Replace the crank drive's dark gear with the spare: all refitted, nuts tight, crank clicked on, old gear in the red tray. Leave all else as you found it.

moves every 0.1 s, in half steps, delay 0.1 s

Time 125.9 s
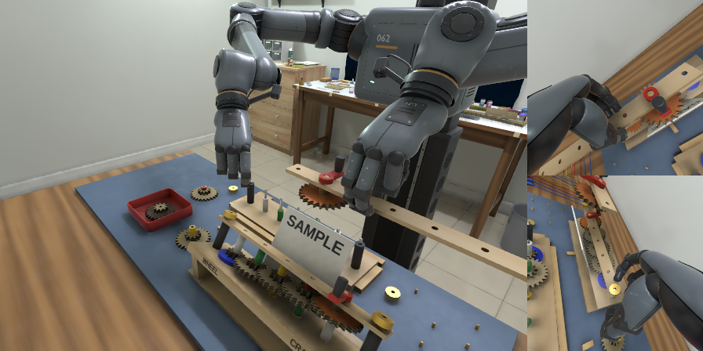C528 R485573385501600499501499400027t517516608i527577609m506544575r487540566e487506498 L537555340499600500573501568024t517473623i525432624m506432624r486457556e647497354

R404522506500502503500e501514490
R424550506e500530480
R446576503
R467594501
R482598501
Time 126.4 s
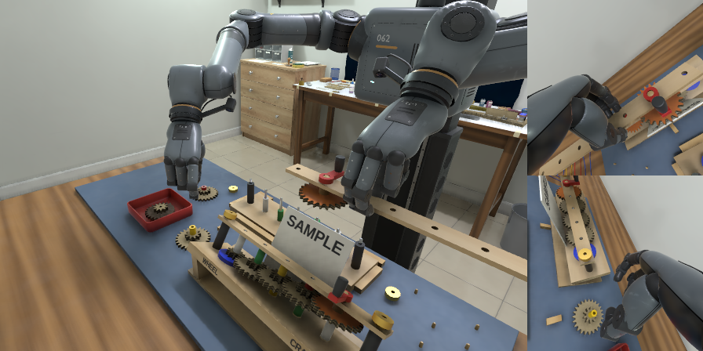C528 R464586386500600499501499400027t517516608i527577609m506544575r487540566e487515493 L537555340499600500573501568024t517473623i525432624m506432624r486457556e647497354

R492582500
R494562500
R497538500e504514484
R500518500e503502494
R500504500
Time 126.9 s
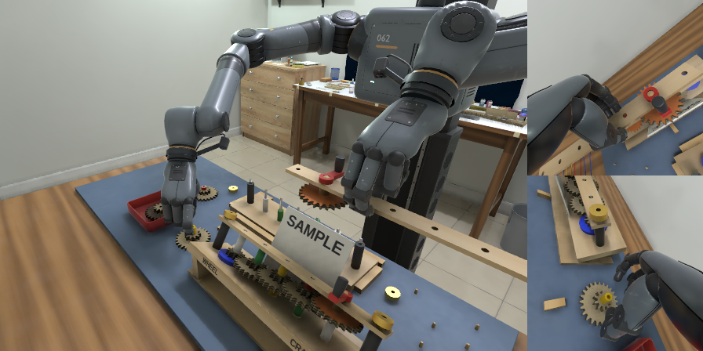C528 R462603386500600499501499400027t517516608i527577609m506544575r487540566e489522489 L537555340499600500573501568024t517473623i525432624m506432624r486457556e647497354

hold
hold
R501522501501504501500
R503542503501506501500
R504540501500504500500
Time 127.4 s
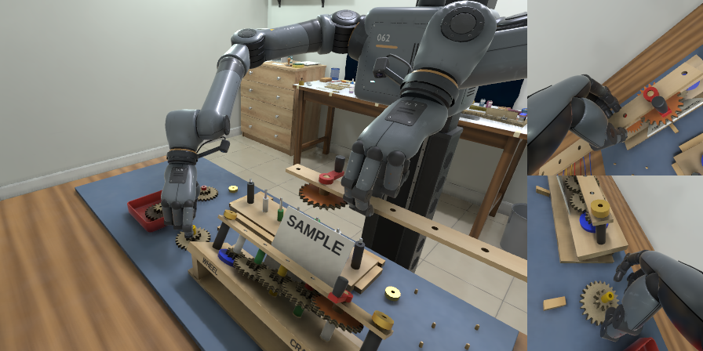C528 R462607387499600499499499400027t517516608i527577609m506544575r487540566e489525488 L537555340499600500573501568024t517473623i525432624m506432624r486457556e647497354

R501526501
R500514500
R500506500
hold
hold
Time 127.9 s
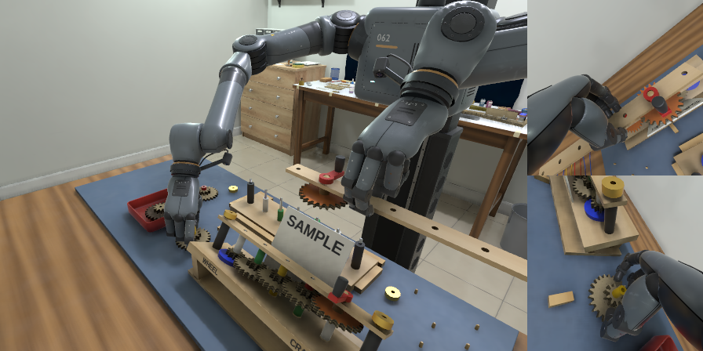C528 R462612386499600499497499400027t517516608i527576609m506544575r487540566e490527487 L537555340499600500573501568024t517473623i525432624m506432624r486457556e647497354

Rt500503500i500497500
Rt500509500i499492500
Rt500512500i499488500
Rt500510500i499490500
Rt500498500i500495500
R500504500i500498499
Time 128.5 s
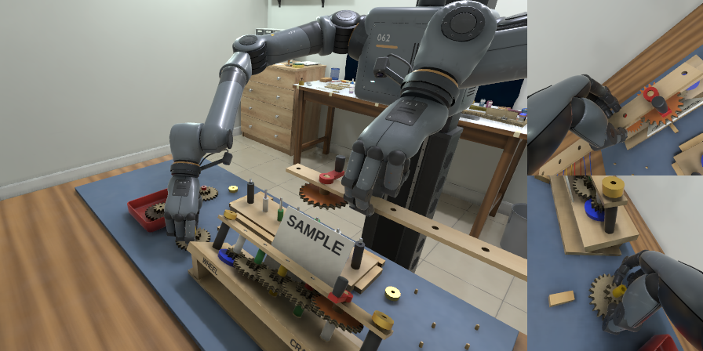C528 R462612387499600499497499400015t517523608i526567610m506544575r487540566e490527487 L538555341499600500573501568024t517473623i525432624m506432624r486457556e647497354

Rt501500498i500495497m500500498r500500498
Rt501506498i500493497m500500497r500500497
Rm500500497
Rt501509498i499491497m500500497r500500497
Ri499489496m500500497r500500497
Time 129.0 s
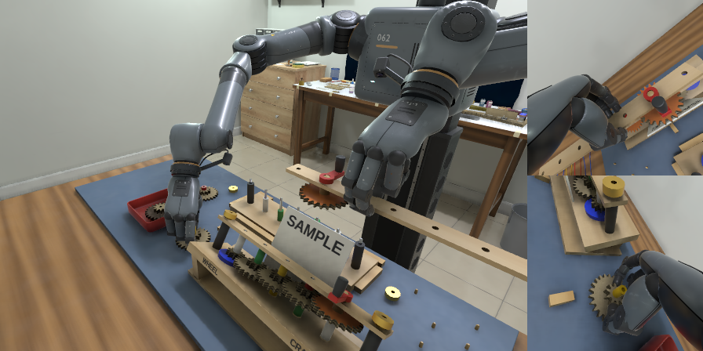C528 R462612387499600499497499400015t517523608i526567609m506544571r487540563e490527487 L538555341499600500573501568024t517473623i525432624m506432624r486457556e647497354

R500502500m500500497
R500498500m500500497r500500497
R500488500
R503458500m500500497r500501497
R508426500
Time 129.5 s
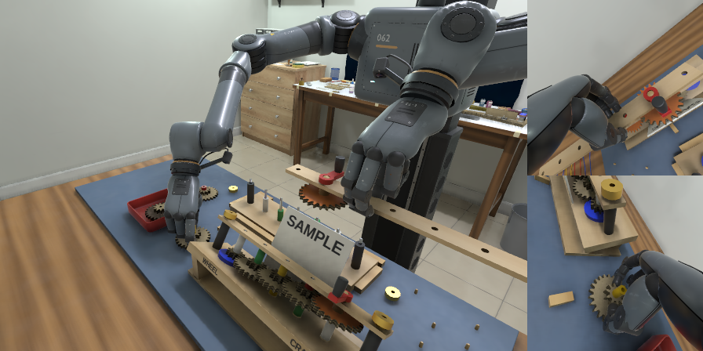C528 R463608387499600499497499400015t517523608i526566610m506544567r487541559e489525489 L537556340499600500573501568024t517473623i525432624m506432624r486457556e647497354

R513406501499502501500m500500497e486440528
R517398503500502500500m500501498r500501499e489434528
R520396503
R527400501
R547414504501502499500
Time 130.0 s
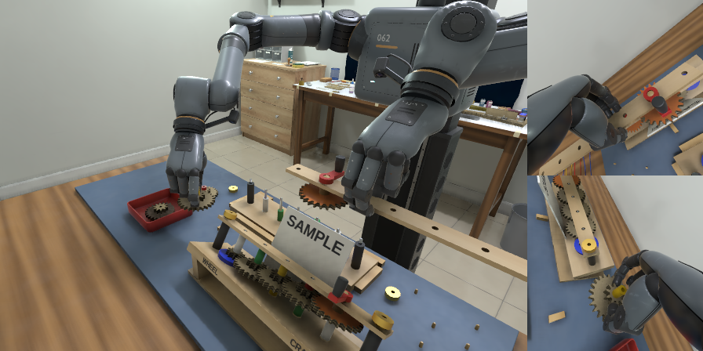C528 R467582387499600499496499400015t517523608i526566610m506545564r487542557e487509496 L537555340499600500573501568024t517473623i525432624m506432624r486457556e647497354

R569434507500504500500
R589462510500504500500
R602484511501504499500
R606494510501504499500e500494511
R605498508499506499500e500502503
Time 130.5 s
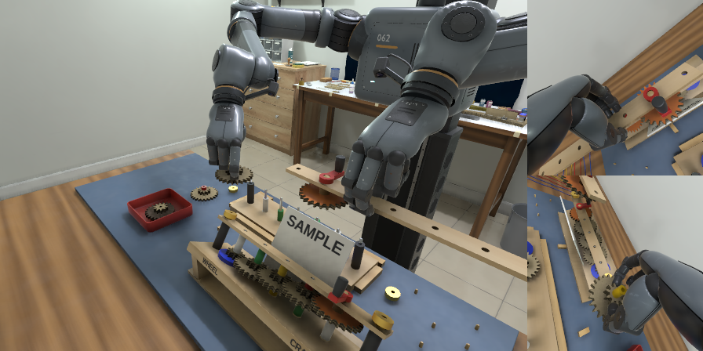C528 R491572390498600499492499400015t517523608i526566610m506545564r487542557e486504502 L537555340499600500573501568024t517473623i525432624m506432624r486457556e647497354

R603506510e500510497 Lt502476492i500511497m499510497
R600518510501504499500
R583546510501504499500
R565568506
R548572506
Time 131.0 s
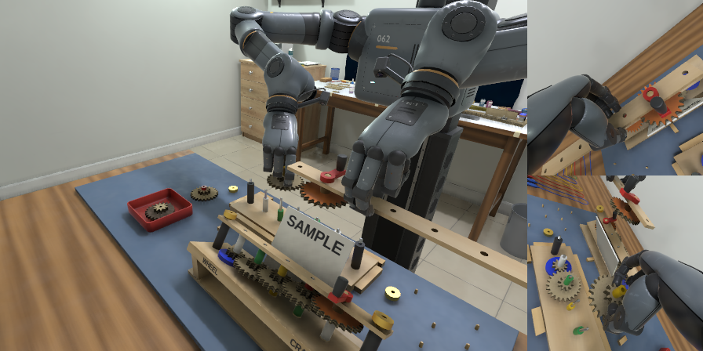C528 R515581392499600499488499401015t517523608i526566610m506545564r487542557e486512499 L538555340499600500573501568024t516473623i525432624m506432625r486457556e647497354

R531558503500502500500
R517536503
R508518503
R504506501
hold
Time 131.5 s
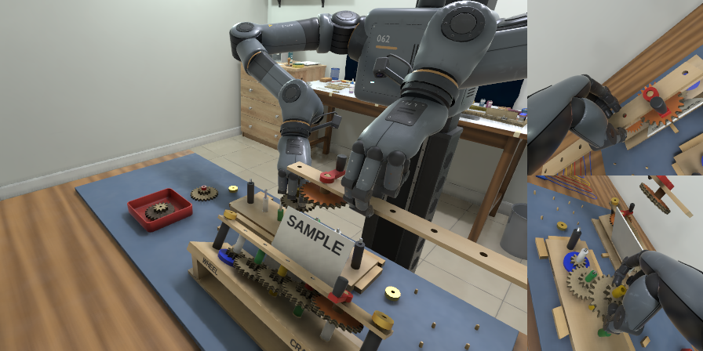C528 R520590392498600499487499401015t517523608i526566610m506545564r487542557e487519497 L537555340499600500573501568024t516473623i525432624m506432625r486457556e647497354

Li500512497m499511496
hold
R500500500
R500506500500500497500
R500512500500502497500
R499514501500502497500
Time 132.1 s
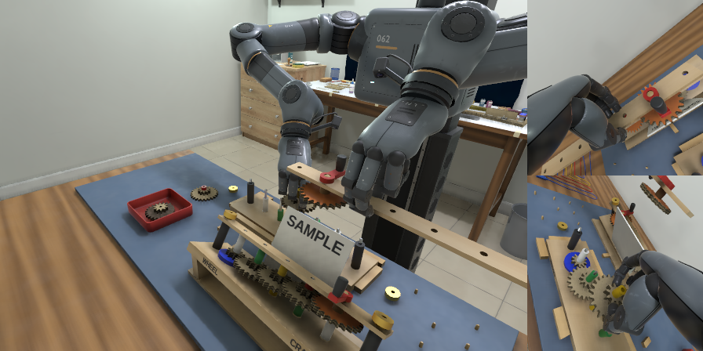C528 R520590392500600499487499401015t517523608i526566610m506545564r487542557e487520497 L537555340499600500573501568024t516473623i525432624m506432625r486457556e647497354

R499516501
R501522501
R501528501e503512494
R500530500
R500530500
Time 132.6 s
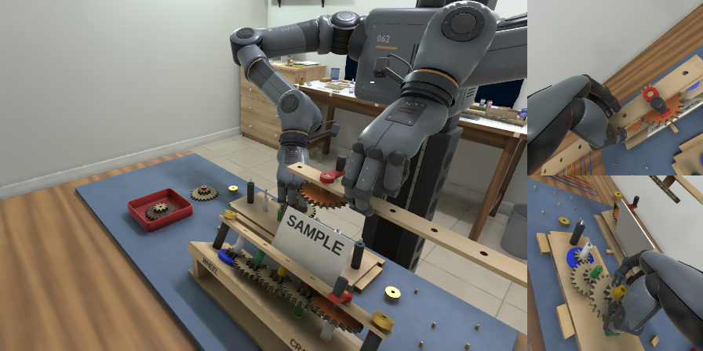C528 R520596392501600499486499401015t517524608i526566610m506545564r487542557e488523497 L537555340499600500573501568024t516473623i525432624m506432625r486457556e647497354

R500528500
R500524500
R501516501
R500508500
hold
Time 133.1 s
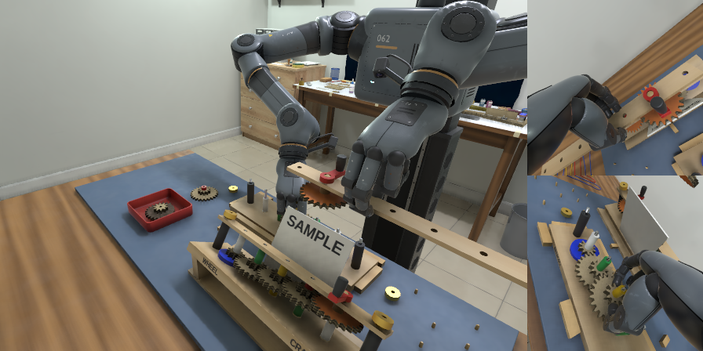C528 R520603392501600499486499401015t517524608i526566610m506545564r487542557e488527496 L537555340499600500573501568024t516473623i525432624m506432625r486457556e647497354

R500500500
Lt504476492i500511497m499512496
hold
Rt502506498i499491496r500501500
Rt501502499i500497499r500501500
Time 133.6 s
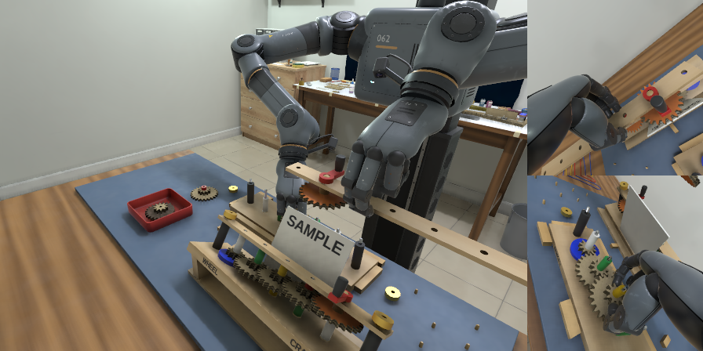C528 R520603392501600499486499401015t517524608i526566610m506545564r486542557e488527496 L537555340499600500573501568024t517473623i525432624m506432625r486457556e647497354

Rt500499500i500501500r500499500
Rt500498500r500499500
R500498500t500497500i500502500
R500486500t500497500i500503500
R499468501t500495500i501508500m500500502r500500501
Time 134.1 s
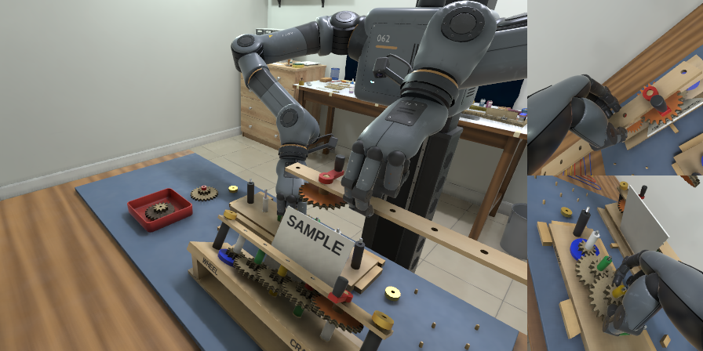C528 R520601392501600499486499401019t517521608i526569610m506545564r487542557e488526497 L537555340499600500573501568024t517473623i525432624m506432625r486457556e647497354

R490444507500498500500t500494500i501508500m500499505r500499505
R480432517500496500500t500496499m500500506
R452452534500492500500i500502499m500500506r500499506e492440542
R428482552500486500500m500500506r500499505
R415498560500484500500
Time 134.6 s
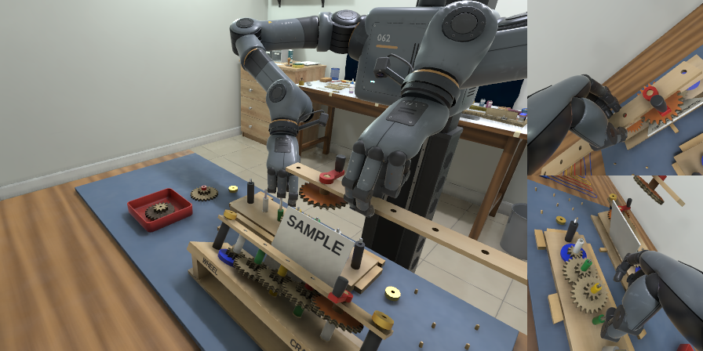C528 R510590399500600499493499400028t517516607i527576609m506544572r487540564e486513507 L538555340499600500573501568024t517473623i525432624m506432625r486457556e647497354

R414502561500484500500r500500503
R414500561500486500500m500500501
R417502561501486501500m500500501
R418512560501486501500
R417524558501484501500
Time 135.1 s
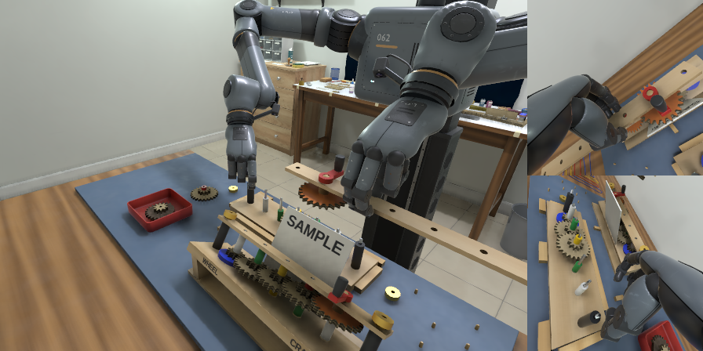C528 R487591416500600499507499400028t517516607i527576609m506544575r487540567e488502520 L537555340499600500573501568024t517473623i525432624m506432625r486457556e647497354

R417534558501484501500
R419540555501486501500
R424542557500486500500
R427540554500486500500
R441536545500488500500
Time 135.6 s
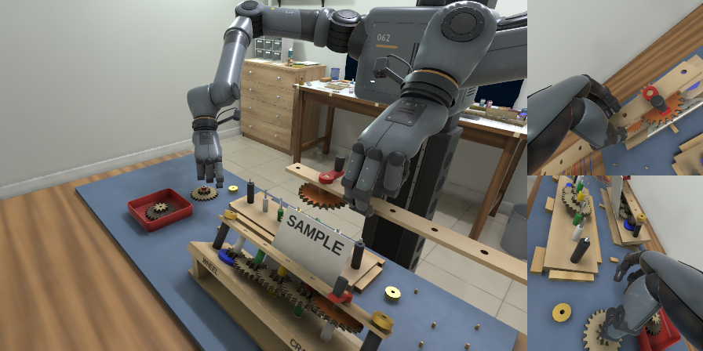C528 R466601431499600498520499402028t517516607i527576609m506544575r487540567e489506524 L537555340499600500573501568024t517473623i525432624m506432625r486457556e647497354

R456532533500490500500
R476520518
R489510509501498501500e496502493
hold
hold
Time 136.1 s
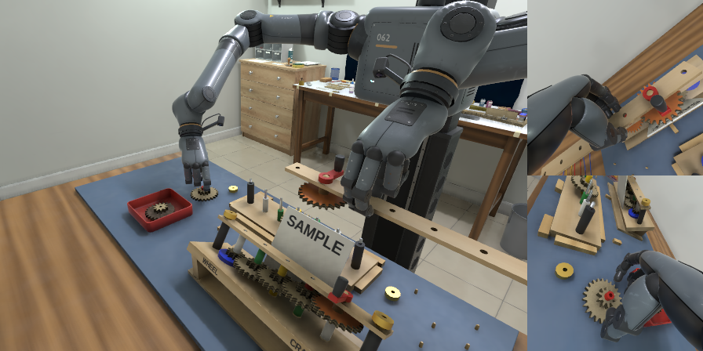C528 R459606436499600498525499403028t517516607i527576609m506544575r487540567e489510523 L537555340499600500573501568024t517473623i525432624m506432625r486457556e647497354

hold
hold
R503514500500502500500
R504526499501504499500
R503528500
R500522500 Lt502476492i500511497m499511495
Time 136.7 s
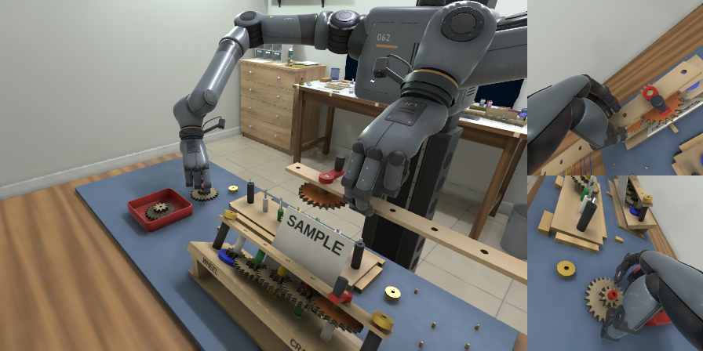C528 R460610436500600499523499403028t517516607i527576609m506544575r487540567e488513522 L537555340499600500573501568024t517473623i525432624m506432625r486457556e647497354

R500514500
R501506501
R501502501t501500500
hold
hold
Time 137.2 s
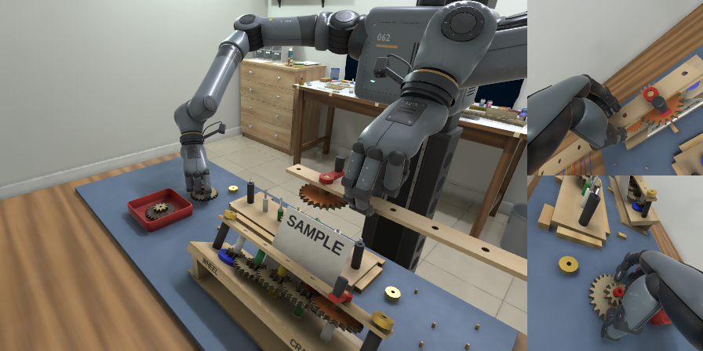C528 R460612436500600499523499403027t517516607i527576609m506544575r487540567e488514521 L537555340499600500573501568024t517473623i525432624m506432624r486457556e647497354

Ri500501501
Rt500505500i499495500
Rt500511500i499489500
Rt500512500i499488500
Rt500509500i500495500
Rt500495500i500501500
Rt501498499i500497498m500500499r500500499
